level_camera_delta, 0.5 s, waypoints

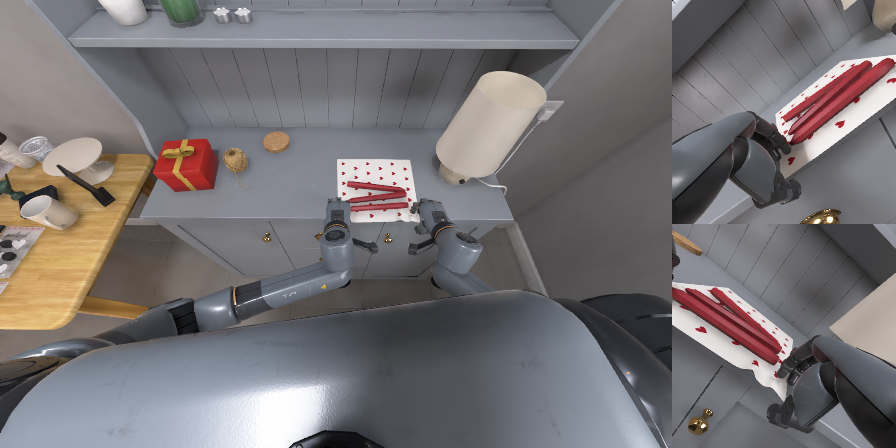R 253 610 341, 0 95 33, 1 -33 95, 37, tips 17 20 124, 26 73 125, 6 73 125, -15 74 121. L 18 612 346, 0 95 32, 0 32 -95, 37, tips 17 -20 124, 26 -73 125, 6 -74 125, -15 -74 121. Base. Camera 1503, 0 88 47, 100 0 0

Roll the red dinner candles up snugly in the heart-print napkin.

R500501502530501499499t500500500i500500500m500500500r500500500 L500507500526501500499t500499500i500500500m500500500r500500500 B500500500
